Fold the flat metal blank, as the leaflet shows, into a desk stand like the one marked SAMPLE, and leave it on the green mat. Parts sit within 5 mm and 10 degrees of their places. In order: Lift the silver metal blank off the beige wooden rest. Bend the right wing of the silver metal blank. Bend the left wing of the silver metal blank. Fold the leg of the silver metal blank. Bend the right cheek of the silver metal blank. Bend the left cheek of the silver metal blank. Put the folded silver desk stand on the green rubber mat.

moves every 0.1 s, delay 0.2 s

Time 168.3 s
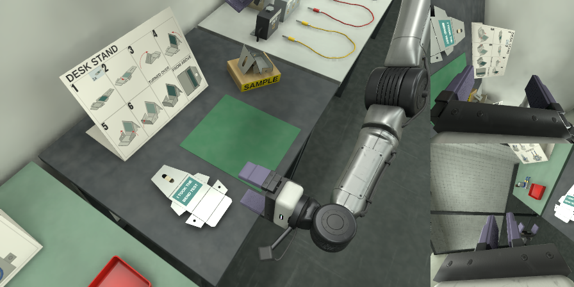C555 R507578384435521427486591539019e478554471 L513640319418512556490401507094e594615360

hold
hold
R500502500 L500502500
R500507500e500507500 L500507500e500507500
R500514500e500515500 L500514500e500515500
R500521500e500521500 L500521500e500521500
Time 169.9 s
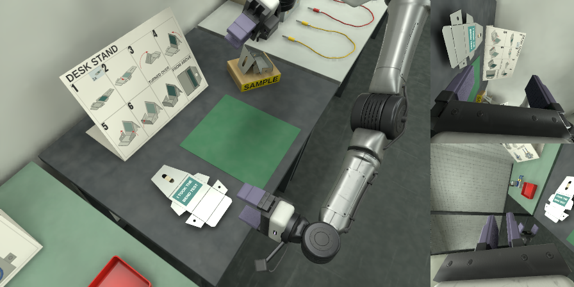C555 R508602383435521427486591539019e479578471 L513664319418512555490401507094e594638360

R500520500e500521500 L500520499e501522500
R500516500e500518500 L500516500e503524500
R500510500e500512500 L500510500e504517500
hold
hold
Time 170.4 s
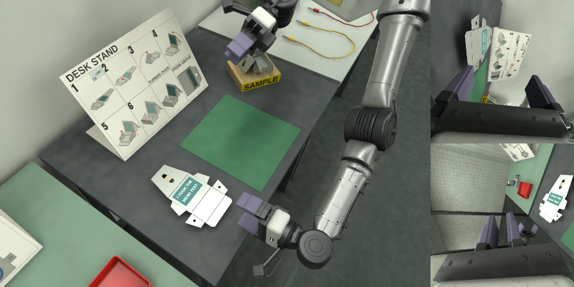C555 R508612383435521427486591539019e478588471 L513673319418512555490401507094e595649360

hold
hold
hold
L493514504
L485526508
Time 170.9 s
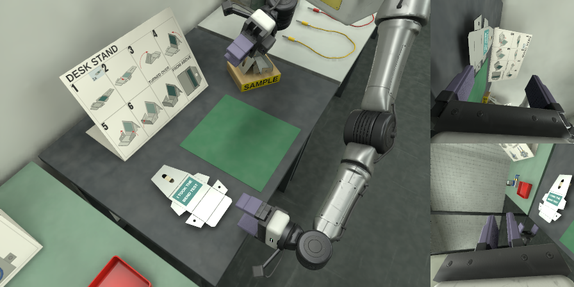C555 R508612383435521427486591539019e479588471 L513674319418512555490401507094e595649360

L473526517
L466516522500500499500
L468509521
L476505516
L484503510
